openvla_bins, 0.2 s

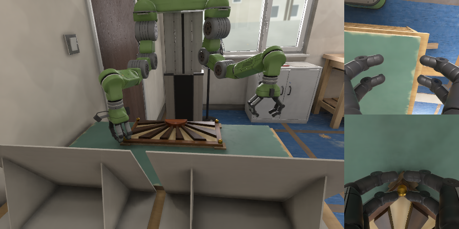R -216 106 821, 4 91 40, -61 -30 74, 6, tips 18 -12 131, 18 11 131, -18 14 130, -18 -13 130. L 420 1 879, 4 91 40, 100 0 -9, 54, tips 18 35 136, 18 -35 135, -18 -35 135, -18 35 135. Base. Camera 472, -4 -91 -41

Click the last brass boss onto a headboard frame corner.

129 129 128 128 128 128 5 128 127 126 128 124 126 128 124 126 128 132 126 128 128 128 128 128 128 110 128 128 128 128 128 128 128 128 128 128 128 128 128 128 128
